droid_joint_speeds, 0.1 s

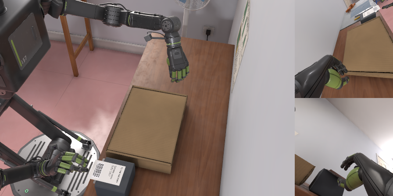R joints 25 54 -100 96 -95 -104 137, 382 -268 79, 99 0 -11, 11 0 99, 30, tips 15 24 124, 23 69 125, 6 70 125, -10 40 65, -21 39 59. L joints 60 31 -44 66 75 -76 -38, 604 198 136, -2 5 -100, -52 85 5, 10, tips 16 -34 124, 21 -59 126, 4 -59 126, -13 -60 122, -28 -62 109. Torso joints 411. Base. Camera 734 -757 1041, -17 66 -73, 97 25 0

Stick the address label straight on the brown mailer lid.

[0.01, -0.06, 0.02, -0.11, 0.00, -0.01, 0.06, 0.71, 0.000, 0.015, -0.005, 0.000, -0.010, -0.005, 0.000, 0.000, 0.000, 0.000, 0.000, 0.000, 0.000, 0.000, 0.000, -0.01, 0.04, 0.02, -0.01, 0.05, -0.06, -0.09, 0.90, 0.000, 0.000, 0.000, 0.000, 0.000, 0.000, 0.000, 0.000, 0.000, 0.000, 0.000, 0.000, 0.000, 0.000, 0.000, 0.000, 0.000, 0.000, 0.00]
